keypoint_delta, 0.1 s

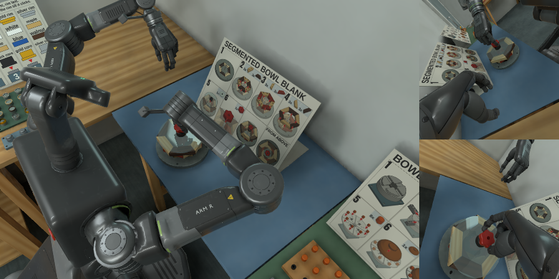R -104 812 687, 0 100 0, -8 0 100, 11, tips -3 28 124, 31 65 125, 7 44 69, -10 41 63, -21 40 56. L -175 767 958, -1 100 1, -59 -1 81, 48, tips 15 -15 125, 23 -78 126, 6 -79 126, -10 -40 66, -21 -39 60. Base. Camera 931, -1 79 61, 100 1 0

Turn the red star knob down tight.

R500500500500499512502499489t516506499i490495498m500500500r500500500l500500500 L500500500503500496497500504t500500500m500500500r500500500l500500499 B500500500
